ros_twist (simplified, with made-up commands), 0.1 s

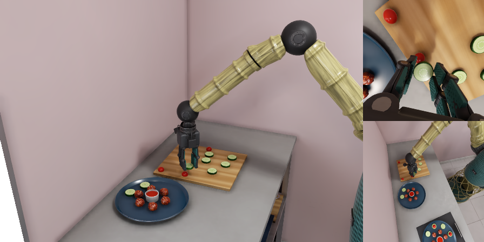R 805 -213 876, -1 -1 -100, -78 -63 1, 38. Base. Camera 384 1049 1659, 31 -86 -41, -94 -33 -1

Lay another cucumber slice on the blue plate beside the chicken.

twist: {linear: {x: 0.015, y: 0.230, z: 0.009}, angular: {x: 0.00, y: 0.00, z: 0.00}}
gripper: {position: 0.036}
cmd_vel: {linear: {x: 0.000, y: 0.000}, angular: {z: 0.00}}
